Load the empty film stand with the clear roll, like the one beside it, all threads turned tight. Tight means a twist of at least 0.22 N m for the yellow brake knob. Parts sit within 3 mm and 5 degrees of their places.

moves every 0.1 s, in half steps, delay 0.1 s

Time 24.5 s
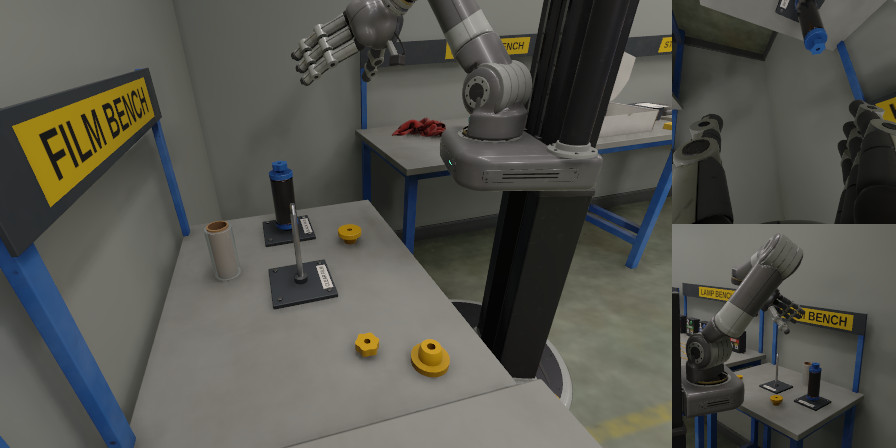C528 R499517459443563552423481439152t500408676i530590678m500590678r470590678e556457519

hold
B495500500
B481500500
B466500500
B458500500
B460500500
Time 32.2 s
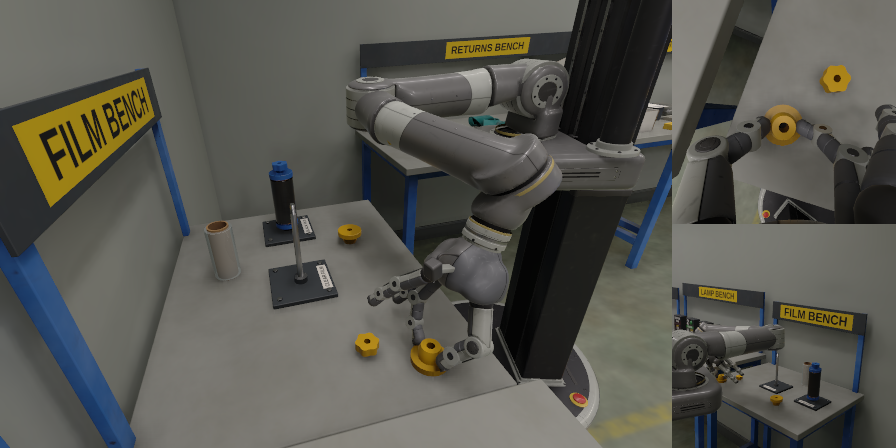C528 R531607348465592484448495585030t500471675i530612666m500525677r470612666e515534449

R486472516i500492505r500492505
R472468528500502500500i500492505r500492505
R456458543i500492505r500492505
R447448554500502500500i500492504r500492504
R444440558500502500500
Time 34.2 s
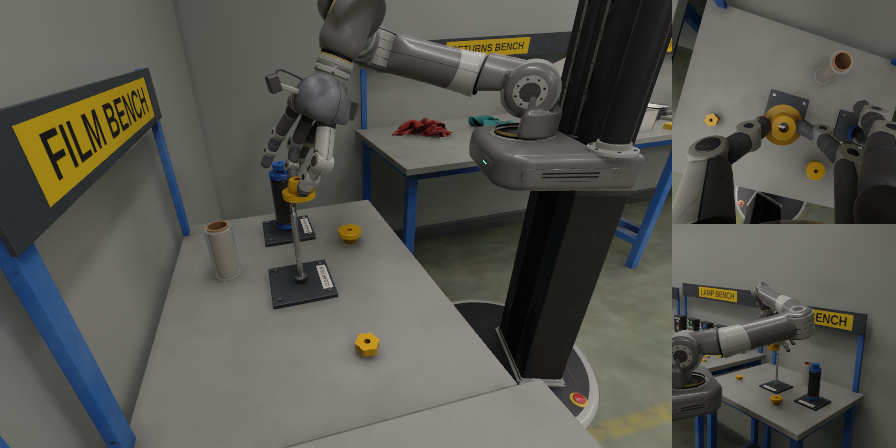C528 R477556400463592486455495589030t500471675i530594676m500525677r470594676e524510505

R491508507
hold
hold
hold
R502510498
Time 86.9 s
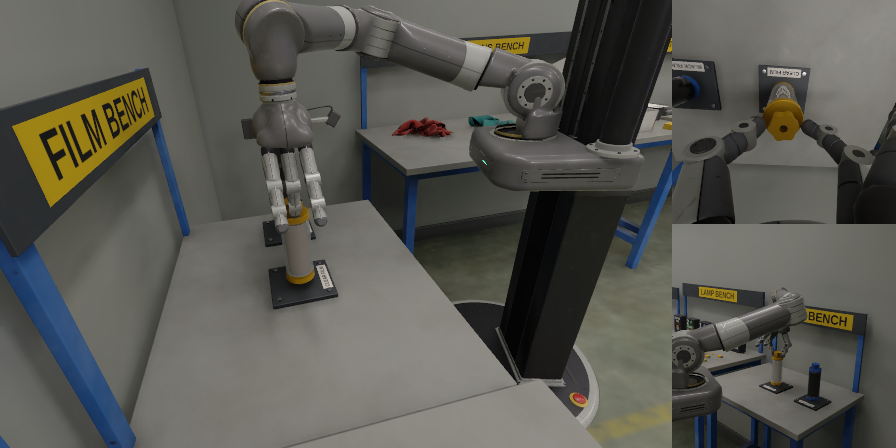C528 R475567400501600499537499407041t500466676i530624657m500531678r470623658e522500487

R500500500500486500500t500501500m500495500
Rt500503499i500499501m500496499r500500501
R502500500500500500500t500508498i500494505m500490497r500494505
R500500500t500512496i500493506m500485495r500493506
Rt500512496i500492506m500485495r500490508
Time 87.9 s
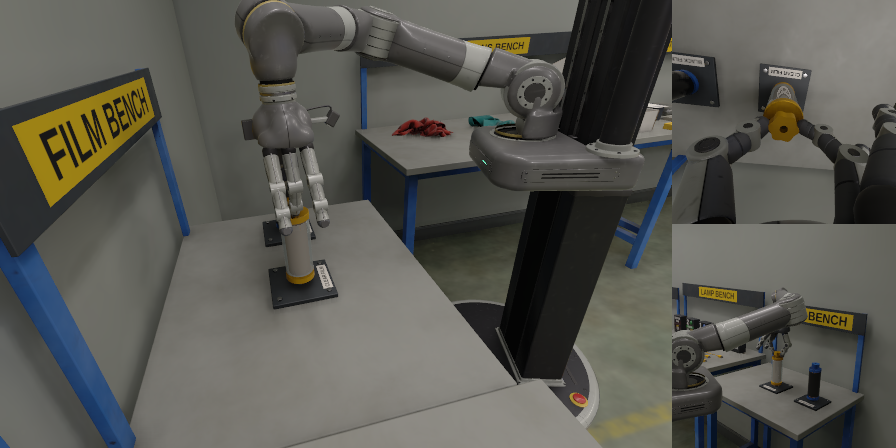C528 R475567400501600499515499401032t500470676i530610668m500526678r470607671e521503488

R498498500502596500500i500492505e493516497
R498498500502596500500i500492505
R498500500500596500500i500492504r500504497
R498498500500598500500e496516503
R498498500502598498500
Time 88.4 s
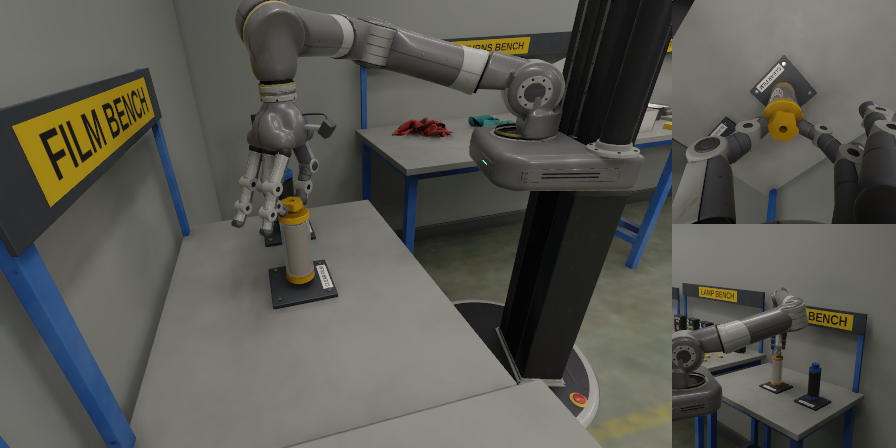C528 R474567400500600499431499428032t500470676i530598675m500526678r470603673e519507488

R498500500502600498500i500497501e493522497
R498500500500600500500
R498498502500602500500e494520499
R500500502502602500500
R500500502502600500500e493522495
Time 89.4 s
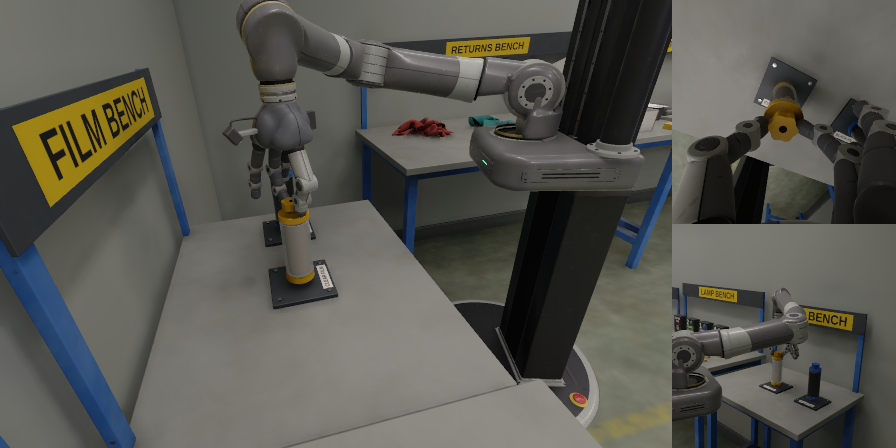C528 R475567401501600499457501590032t500470676i530594676m500526678r470602674e517520488

R500498502502604500500e495530495
R500500502500606500500
R500500502500606500500
R502498502502606500500e497530492
R500500500502606498500
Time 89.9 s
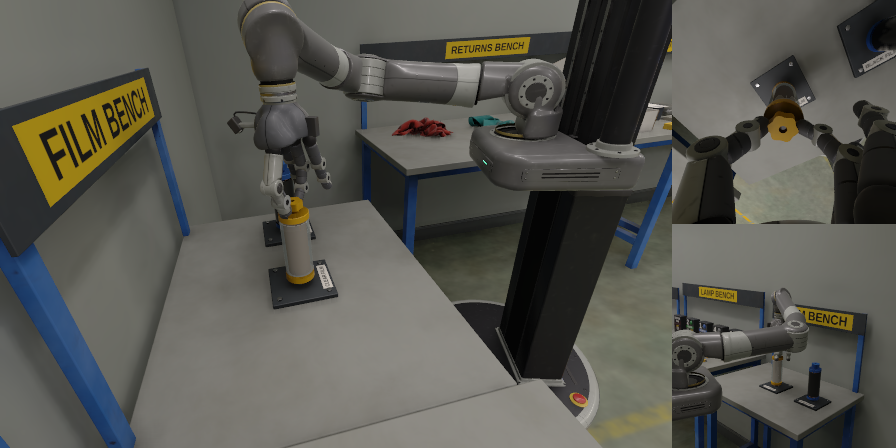C528 R475567401501600499553500585032t500470676i530594676m500526678r470602674e515528486

R500500500500600498500
R502498500500582500500e496536488
R502500500502562500500t500509497m500488496r500505497
R500500500502534500500t500503499m500496499r500502499
R500498502500506500500t500499500m500501500r500501500
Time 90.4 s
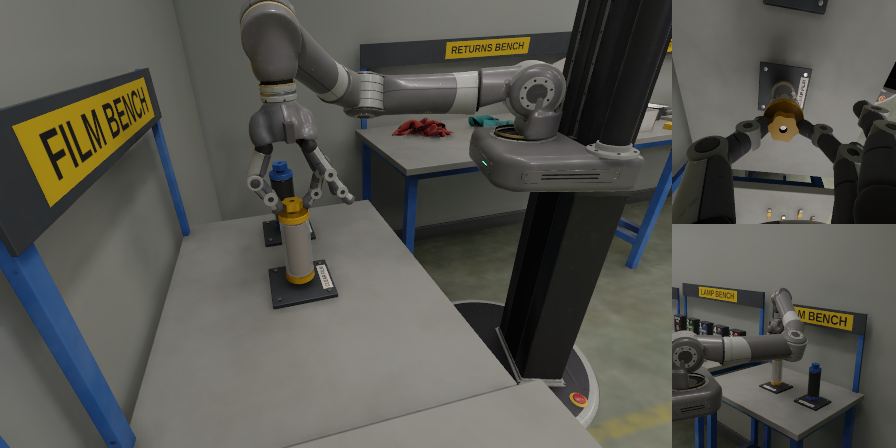C528 R475567400501600499597499524033t500470676i530594676m500526678r470602674e515537482

R500500502500474500500t500498500m500502500
R500500502500444502500t500497500m500503500e500466514
R500498502500418502500t500496500m500504500r500499501
R500498502498402500500t500495500i500514493m500505500r500511493
R500500500498396500500t500497500i500517491r500512492e506438517
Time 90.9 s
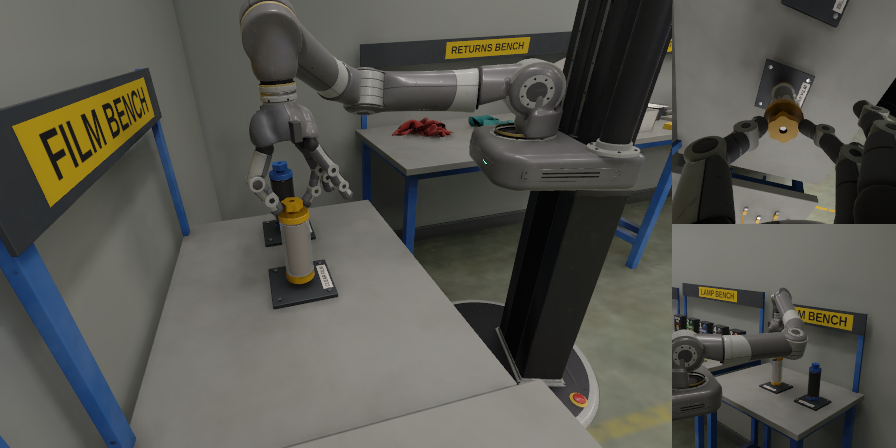C528 R475567401501600500576500565041t500466676i530595676m500530678r470603673e515530485

R498500500498396500500t500499500i500517490r500517488
R500496500498396500500i500516489r500511491e508460511
R500498500498396500500i500514490r500505496
R498500500498396500500i500511492r500505496e505476505
R500498500498400500500i500506495
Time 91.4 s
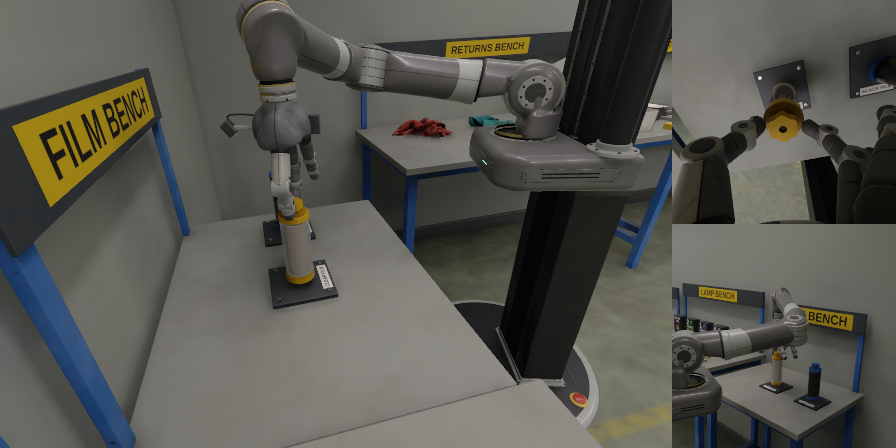C528 R474567401501600500486500599046t500464676i530621660m500533678r470616664e517517488

R500500500500400500500e504478499
R500500500500400502500r500505495
R500500500498400500500i500502498
R500498500498400500500e513456504
R500498500498400500500r500503497e520430497
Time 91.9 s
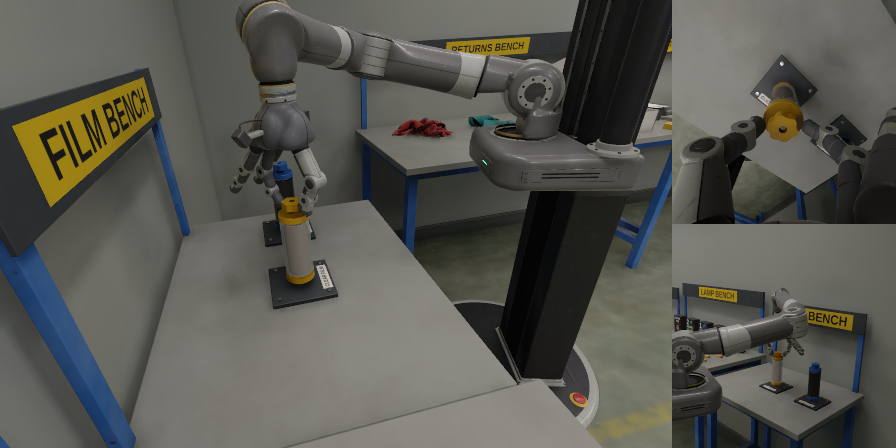C528 R474567401501600500410501544046t500464676i530623659m500533678r470620661e519509488

R500498498500400500500r500503497e527414490
R500498500498402500500r500503497e526424486
R500498500498404500500r500503497
R500498500498406500500r500503497
R500500500498406500500r500506494e500498502
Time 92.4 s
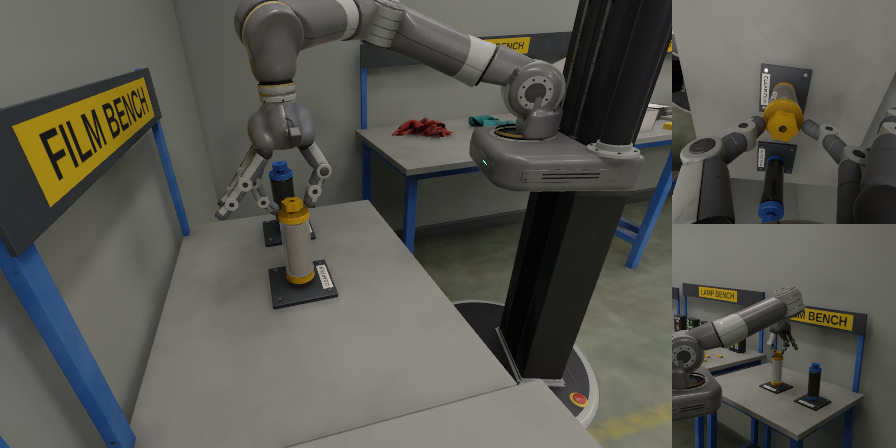C528 R474567400501600500412500453046t500464676i530623659m500534678r470618663e524493485

R502500500498404502500r500507494
R500500500498404502500e500498502
R500498500500406500500r500503497
R500500500500406500500r500503497e502498498
R502500500500404502500r500503497
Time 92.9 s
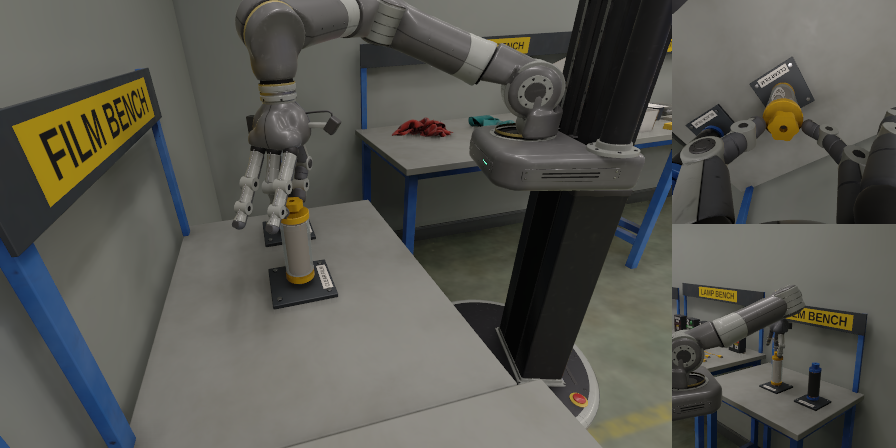C528 R474567400501600499483499401046t500464676i530623659m500533678r470621660e524492486

R502500502500404502500r500503497e500498500
R502498500500406500500t500501500i500502498m500499500r500504496
R500500500500420500500t500505500m500495500
R500500500500444500500e500502500
R500500502500470500500t500505500m500495500
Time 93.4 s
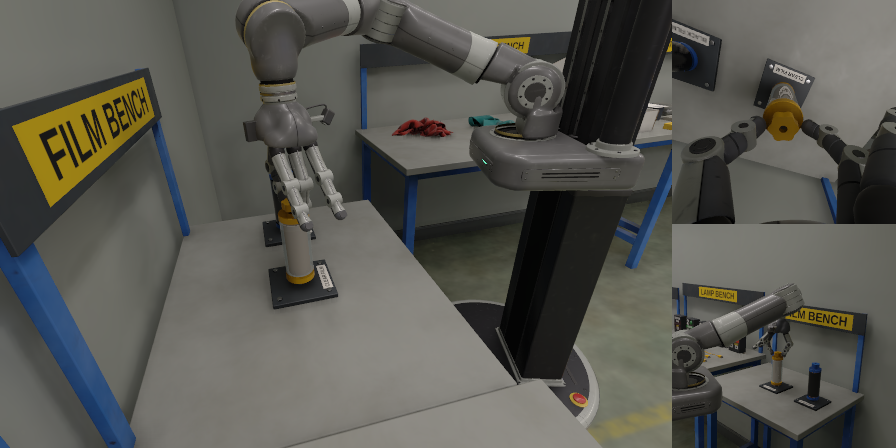C528 R475567400501600499562499421042t500466676i530622659m500531678r470620661e525492485

Rt500505500m500495500
R500500500500498500500t500503499i500502498m500496499r500504496
Rt500506498i500499500m500489497r500501499
Rt500510496i500495504m500483494r500497502
R500500500500518500500t500518494i500494505m500474490r500496503
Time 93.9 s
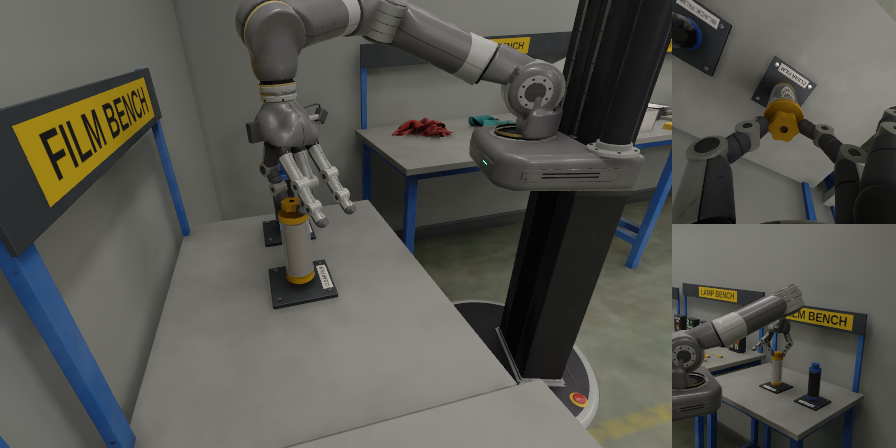C528 R475567400501600499569499427034t500470676i530619662m500527678r470618662e525492486

R500498500500544500500t500523492i500495504m500466485r500495504
R500498500500568500500t500523492i500496503m500465485r500497502e498502500
R500498498500584500500t500524491i500496503m500464484r500498501
R500498498500592500500i500496503r500498501e498504500
R500498498500596500500i500497502r500496503
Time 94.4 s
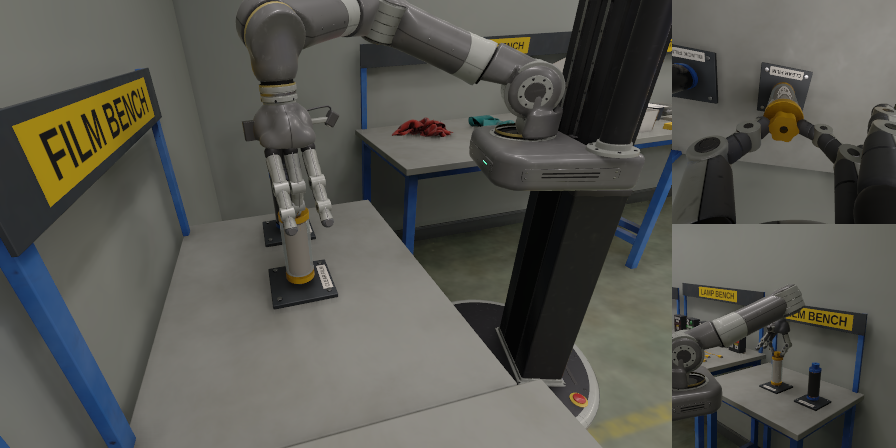C528 R475567400500600499519499402031t500471675i530611668m500526677r470610669e524492486

R500498500500596498500r500494504e498504500
R500498500500594498500
R500498498500594500500i500499501r500499500e498506500
R500498498502596500500i500498501r500500499
R500498498502596498500i500499501r500499500e498504498
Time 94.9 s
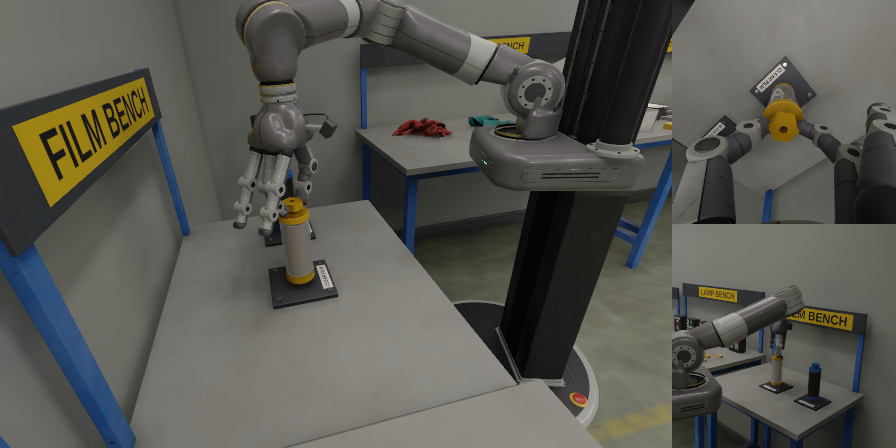C528 R475567400500600499434499425031t500471675i530609670m500526677r470604672e524493486

R500498498500594500500r500496502
R500498500500594500500r500494503e498504502
R500498500500596498500
R498498500500596498500r500495502e496508501
R500498500502594500500r500496502
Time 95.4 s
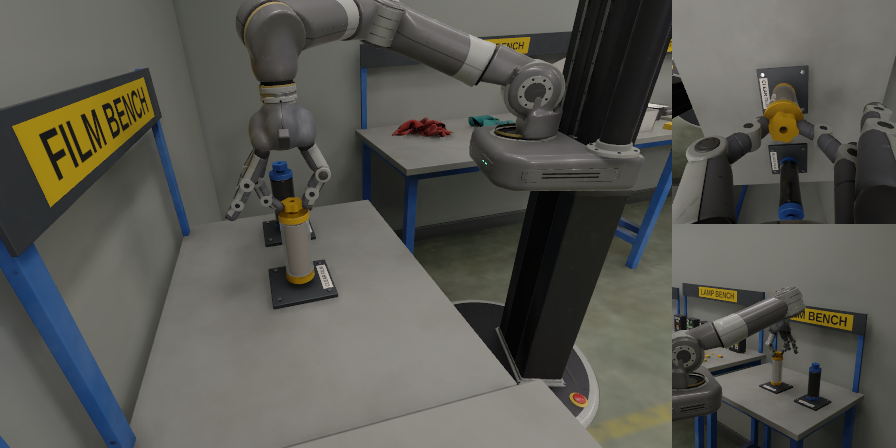C528 R474567400501600499400501507031t500471675i530606672m500526677r470599675e524495486

R500498500502594500500e498506498
R500498500500596498500
R498498500500596498500e496510503
R500498500500594500500
R500498500500596500500
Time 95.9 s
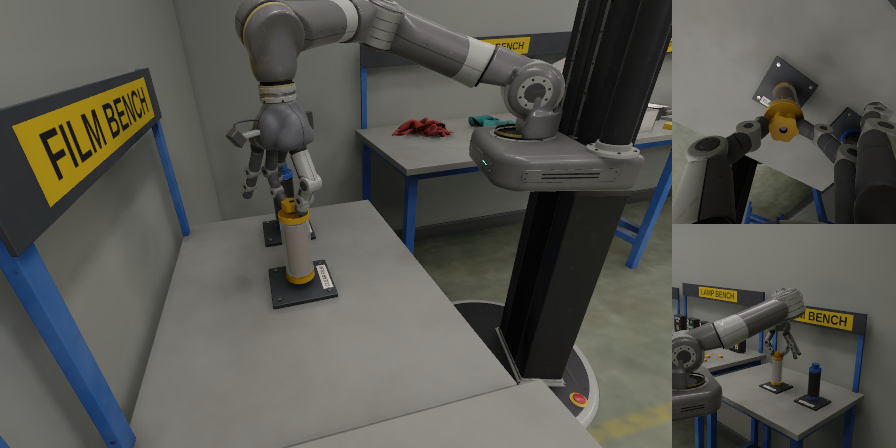C528 R474567400501600500444501583031t500471675i530606672m500526677r470596676e523496487

R500498500500594498500e496510503
R500498500500584498500
R500498500500570500500
R500498500500554500500e498506502
R500498500500542500500
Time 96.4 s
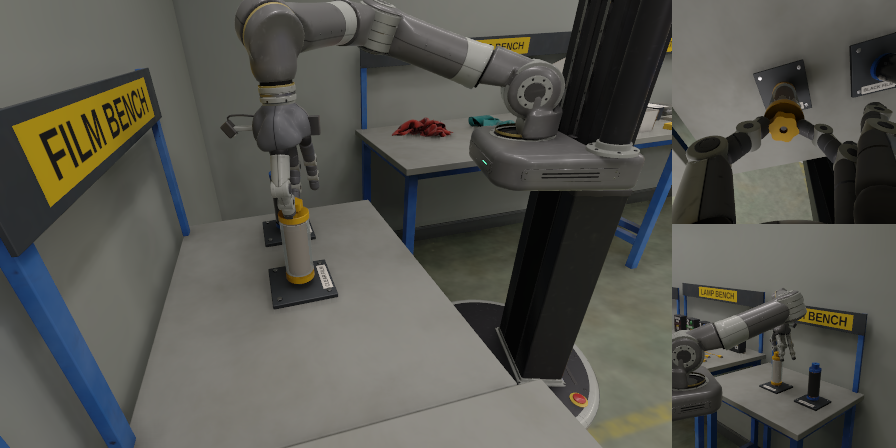C528 R475567400501600500519500598031t500471675i530606672m500526677r470596676e522498487

R500498500500536500500
R500498500500534500500
R500498500500534500500e498506502
R500498500500536500500
R500498500500536500500
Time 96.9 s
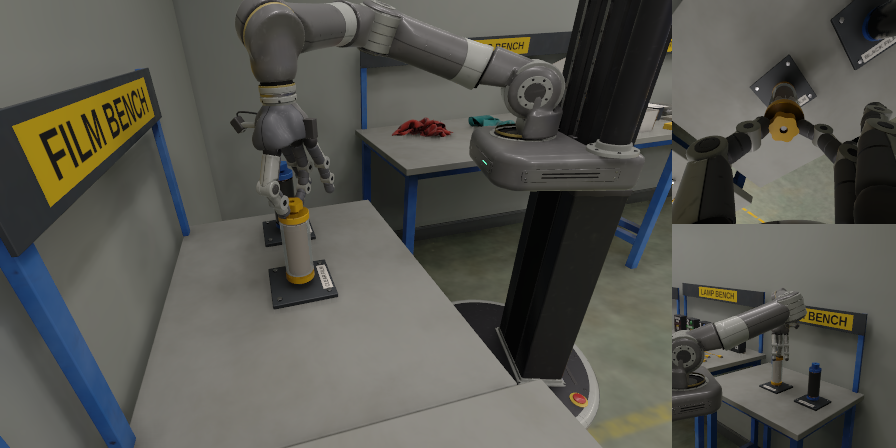C528 R475567400501600500550500586031t500471675i530606672m500526677r470596676e522499487

R500498500500534500500
R500498500500528500500
R500498500500520500500
R500498500500514500500
R500500500500496500500
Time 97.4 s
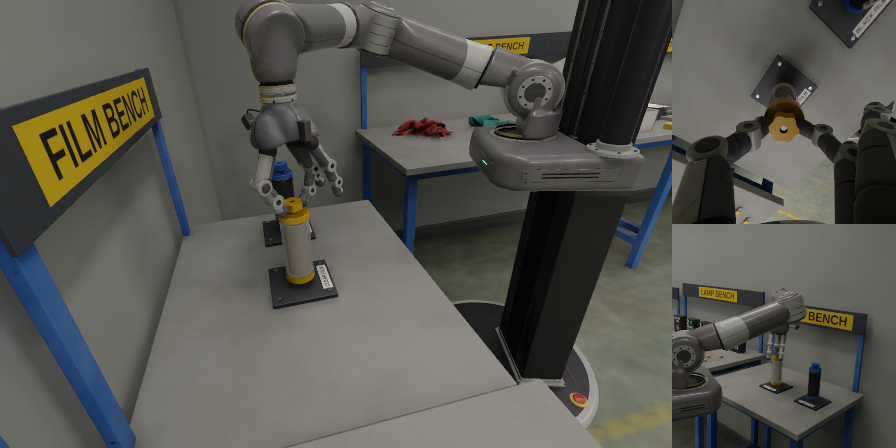C528 R475567400501600500569500572031t500471675i530606672m500526677r470596676e522499487

hold
hold
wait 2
R500498500t500514496i500501499m500479493
R500496500t500501500i500501500m500498500
R502484500t500499500m500501500
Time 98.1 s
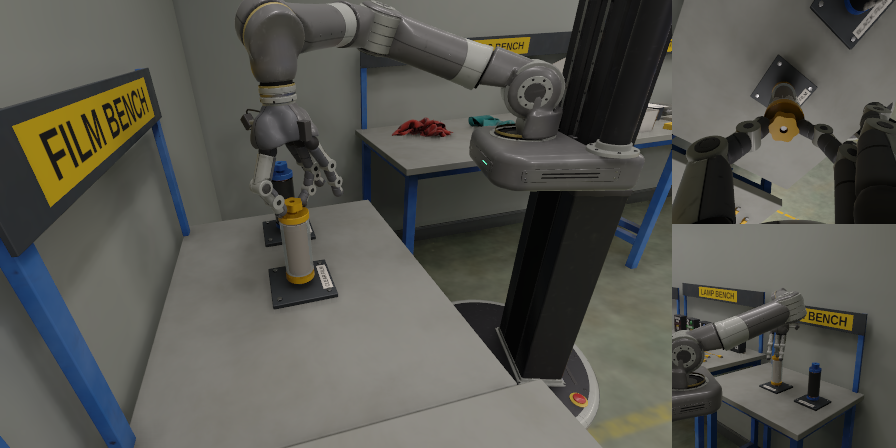C528 R475567400501600500567499574033t500470676i530604673m500527678r470596676e522498487

R502470502t500497500i500501499m500502500
R511450505t500497499m500503499
R520438509t500493500i500504497m500507500r500507497e516470510
R533436518t500485500i500512492m500515500r500517491
R546442524t500483500i500514490m500517500r500517490
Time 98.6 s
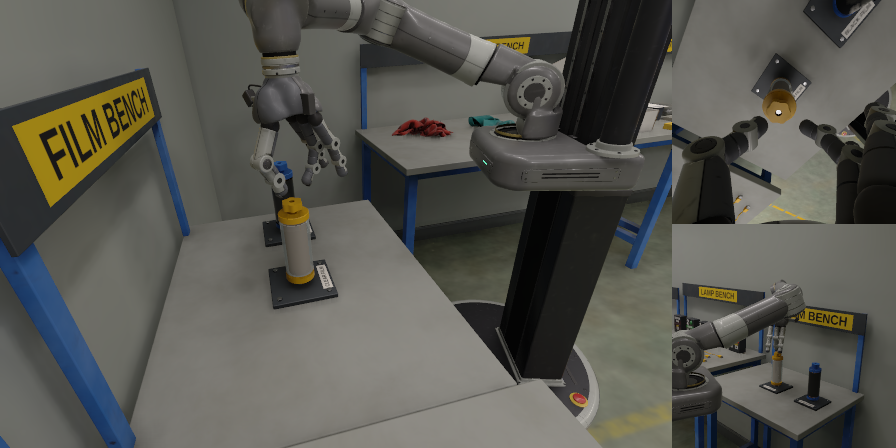C528 R479554403501600500567500574047t500463676i530609669m500534678r470603673e526491489

R556450526i500513490r500513491
R559462528t500492500i500506495m500508500r500506495
R548478524i500505496r500513489e519488534
R533488518i500505496r500516487
R515496508i500505496
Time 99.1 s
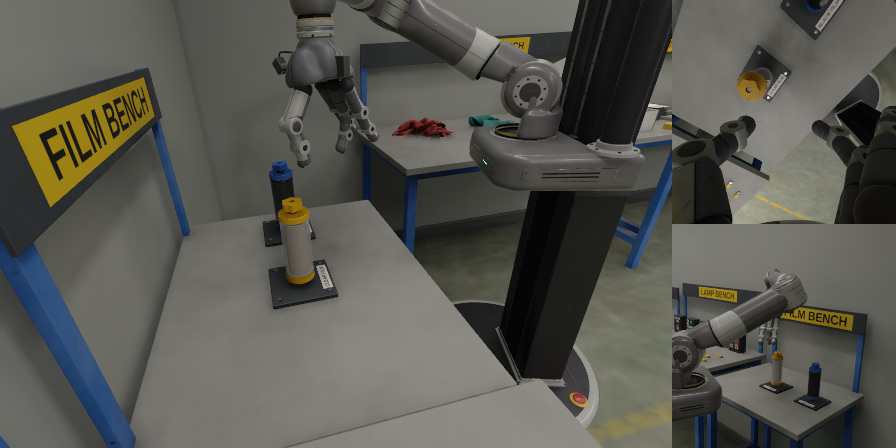C528 R492545409500600500567500574074t500450676i530622660m500548678r470617664e532485499

Ri500503497r500509492
Rr500503497
hold
hold
hold
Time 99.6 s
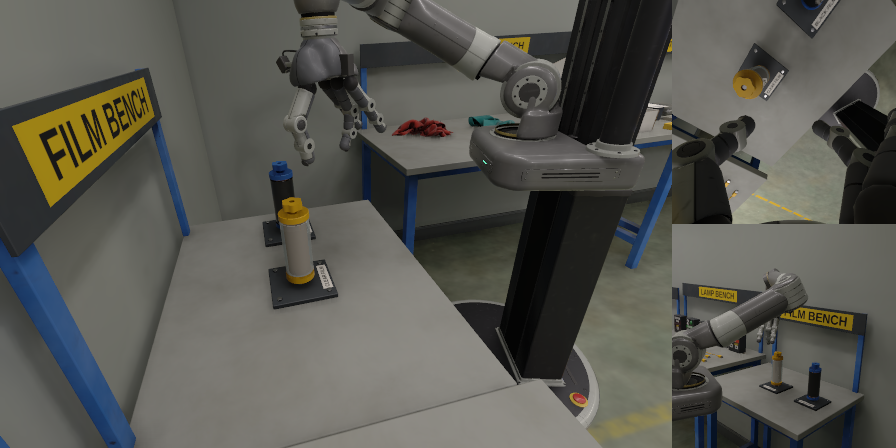C528 R492545409501600500567500574074t500450676i530624657m500548678r470625657e533485499

hold
hold
hold
hold
hold
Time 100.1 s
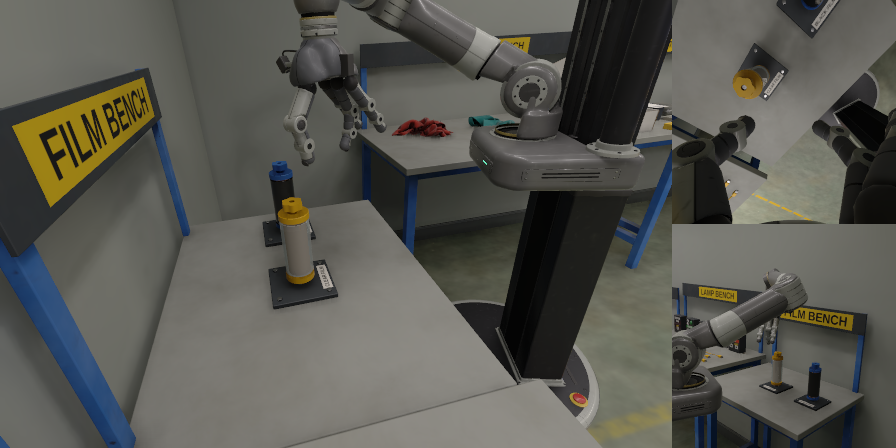C528 R492545409501600500567500574074t500450676i530624657m500548678r470625657e533485499

hold
hold
hold
hold
hold
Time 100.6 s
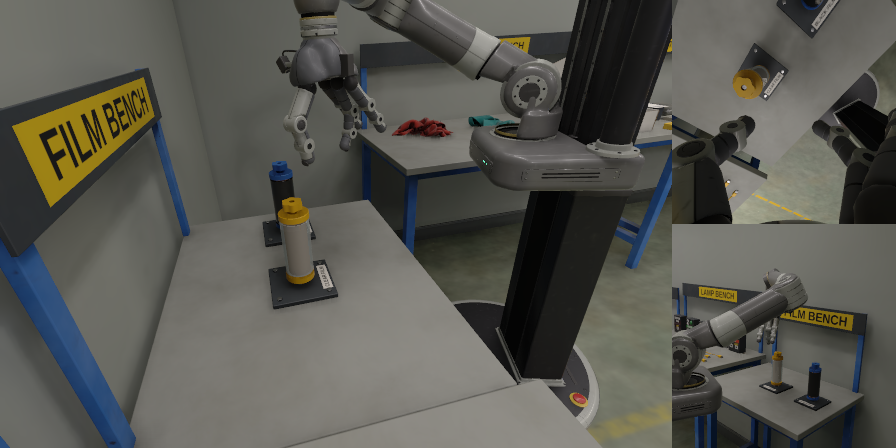C528 R492545409501600500567500574074t500450676i530624657m500548678r470625657e533485499

done
